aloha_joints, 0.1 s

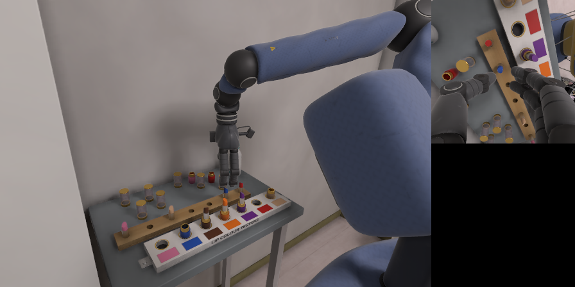R joints 148 24 -116 120 -64 47 20, 555 -44 98, -3 -1 -100, -96 27 3, 26, tips 0 -25 177, 15 24 178, -15 24 178. Torso joints 316. Base. Camera -24 258 469, 85 -39 -37, -41 -91 2
[2.581, 0.427, -2.017, 2.100, -1.119, 0.820, 0.349, 0.17, 0.000, -0.025, 0.177, 0.015, 0.024, 0.178, -0.015, 0.024, 0.178, 0.316, 0.000, 0.000, 0.000]

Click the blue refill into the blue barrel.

[2.570, 0.428, -2.020, 2.111, -1.104, 0.772, 0.385, 0.17, 0.000, -0.025, 0.177, 0.015, 0.024, 0.178, -0.015, 0.023, 0.179, 0.316, 0.000, 0.000, 0.000]
